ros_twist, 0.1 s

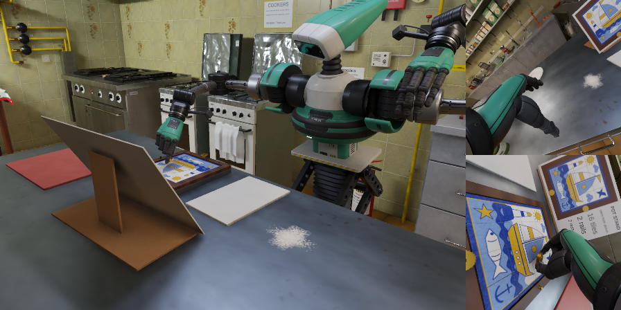R 503 -348 56, 18 -24 -95, 78 63 -2, 11, tips 15 29 124, 15 64 126, 7 45 64, -10 42 57, -22 41 52. L 379 366 307, 16 0 -99, -99 0 -16, 96, tips 15 12 123, 21 -106 124, 4 -106 125, -13 -107 122, -28 -104 102. Base. Camera 1163 598 468, -68 -65 -34, -69 72 -1

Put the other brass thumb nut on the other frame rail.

right_twist: {linear: {x: 0.007, y: -0.007, z: -0.001}, angular: {x: 1.03, y: 0.85, z: -0.05}}
right_gripper: {position: 0.000}
right_thumb: {thumb_x: 0.000, thumb_y: 0.017, thumb_z: -0.001}
right_index: {index_x: 0.001, index_y: -0.016, index_z: -0.005}
right_middle: {middle_x: 0.000, middle_y: 0.000, middle_z: 0.000}
right_ring: {ring_x: 0.000, ring_y: 0.000, ring_z: 0.000}
right_little: {little_x: 0.000, little_y: 0.000, little_z: 0.000}
left_twist: {linear: {x: 0.000, y: 0.000, z: 0.000}, angular: {x: 0.00, y: 0.00, z: 0.00}}
left_gripper: {position: 0.096}
left_thumb: {thumb_x: 0.000, thumb_y: 0.000, thumb_z: 0.000}
left_index: {index_x: 0.000, index_y: 0.000, index_z: 0.000}
left_middle: {middle_x: 0.000, middle_y: 0.000, middle_z: 0.000}
left_ring: {ring_x: 0.000, ring_y: 0.000, ring_z: 0.000}
left_little: {little_x: 0.000, little_y: 0.000, little_z: 0.000}
cmd_vel: {linear: {x: 0.000, y: 0.000}, angular: {z: 0.00}}
